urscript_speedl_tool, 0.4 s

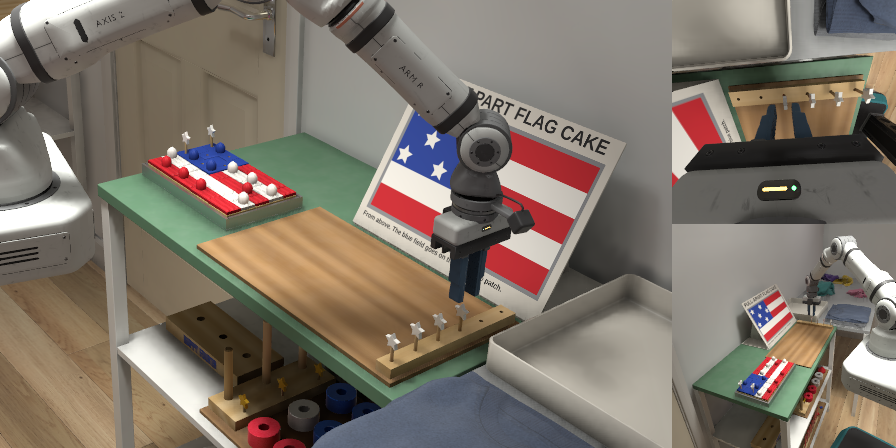R 215 711 1231, -1 100 0, -77 0 -64, 22. Base. Camera 803, 2 45 89, 100 -5 0

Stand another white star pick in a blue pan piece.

speedl(in_tool([0.000, 0.000, 0.071, 0.00, 0.00, 0.00]), a=5)
rq_move(205)
set_base([0.000, 0.000, 0.000])
